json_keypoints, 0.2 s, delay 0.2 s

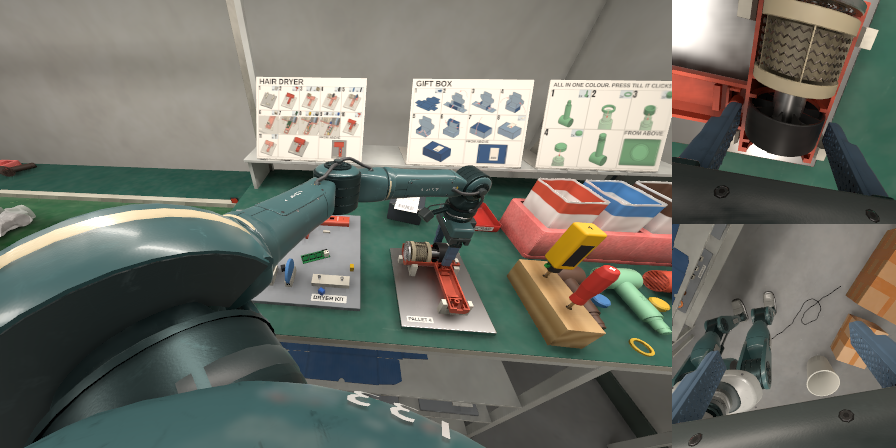R 281 -308 374, 0 0 -100, 0 -100 0, 110. L 600 182 73, 0 0 -100, 74 67 0, 73. Base. Head 47 39. Camera 88 63 521, 53 57 -63, 73 -68 0
{"right": {"points": [281.0, -307.5, 494.1, 281.0, -242.5, 374.1, 281.0, -372.5, 374.1]}, "left": {"points": [599.5, 181.7, 193.1, 634.1, 212.8, 73.2, 565.6, 150.5, 73.0]}, "base": [0.0, 0.0, 0.000], "head": [0.819, 0.681]}

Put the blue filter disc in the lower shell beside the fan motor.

{"right": {"points": [280.9, -307.5, 494.1, 281.0, -242.5, 374.1, 280.9, -372.5, 374.1]}, "left": {"points": [598.3, 183.4, 231.3, 633.0, 214.5, 111.4, 564.5, 152.1, 111.3]}}
